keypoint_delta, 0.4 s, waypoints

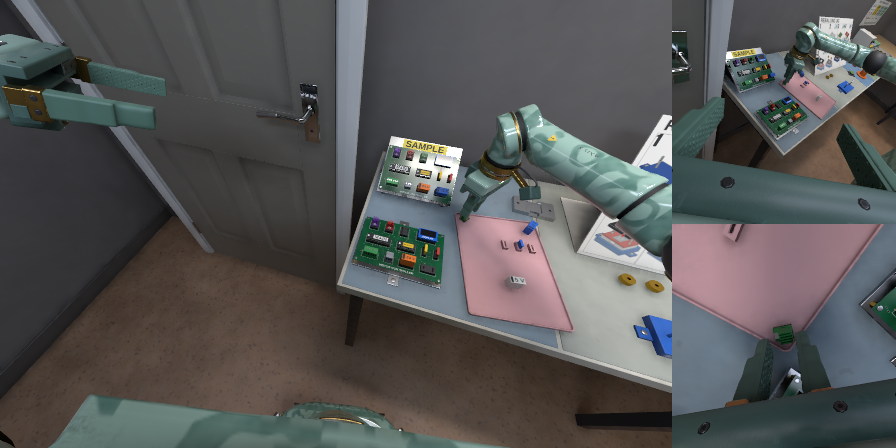R 327 465 407, 0 100 0, -83 0 -56, 24. L -212 140 288, 88 37 30, 37 -16 -91, 110. Base. Camera 513, 0 79 61, 100 0 0

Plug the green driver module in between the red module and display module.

R499518499500499499500499499 L500500500 B500500500
